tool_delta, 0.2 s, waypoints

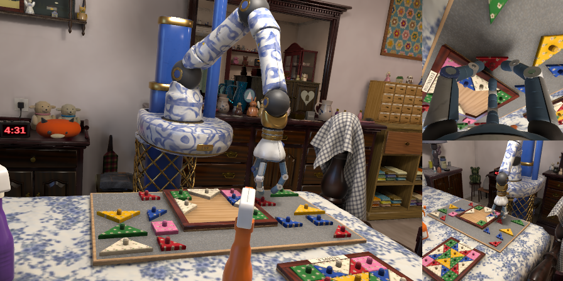R 192 327 1005, 0 100 -1, 51 -1 -86, 35, tips 0 -26 146, 22 13 147, -22 13 146. Base. Camera 388, 2 20 98, 99 -10 0

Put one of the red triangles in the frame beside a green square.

R498500519500500500485t500509500i491495500m508495500 B500500500
